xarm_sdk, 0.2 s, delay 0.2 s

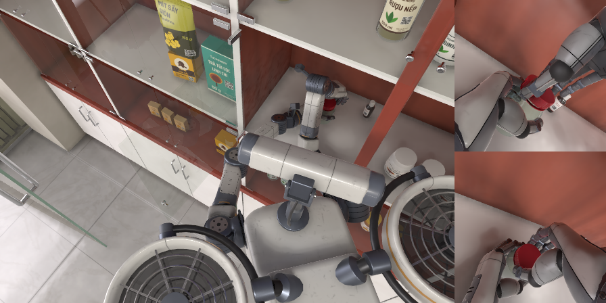R 497 -296 1399, 0 0 -100, 41 -91 0, 46, tips 27 19 124, 20 80 125, 3 80 125, -13 74 121, -28 78 109. L 486 -319 1350, -35 -91 -23, -93 36 0, 42, tips 16 -17 123, 21 -73 124, 4 -75 124, -12 -80 121, -28 -83 108. Camera -223 168 2466, 49 -5 -87, -21 -98 -6
right.set_servo_cartesian([497.0, -296.1, 1399.1, 179.9, -0.2, 24.2])
right.set_gripper_position(407)
right.move_thumb(26.6, 19.2, 124.0)
right.move_index(19.6, 80.2, 125.2)
right.move_middle(3.1, 80.2, 124.8)
right.move_ring(-12.7, 74.0, 121.1)
right.move_little(-27.8, 77.9, 109.3)
left.set_servo_cartesian([486.2, -319.0, 1350.4, -179.5, -77.0, -111.9])
left.set_gripper_position(376)
left.move_thumb(15.8, -16.6, 123.4)
left.move_index(21.0, -73.4, 124.4)
left.move_middle(4.2, -74.7, 123.8)
left.move_ring(-12.1, -79.9, 121.0)
left.move_little(-28.2, -82.6, 108.5)

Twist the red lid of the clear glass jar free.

right.set_servo_cartesian([492.1, -300.6, 1399.1, 179.8, 0.4, 64.8])
right.set_gripper_position(292)
right.move_thumb(5.4, 52.7, 112.6)
right.move_index(20.9, 61.0, 122.3)
right.move_middle(6.0, 70.2, 122.9)
right.move_ring(-12.7, 71.6, 121.2)
right.move_little(-27.8, 77.7, 109.3)
left.set_servo_cartesian([492.0, -312.1, 1350.2, -181.5, -77.1, -110.4])
left.set_gripper_position(235)
left.move_thumb(14.8, -46.0, 116.3)
left.move_index(21.0, -61.7, 122.0)
left.move_middle(4.6, -70.1, 122.9)
left.move_ring(-12.4, -73.3, 121.1)
left.move_little(-26.3, -73.8, 109.7)
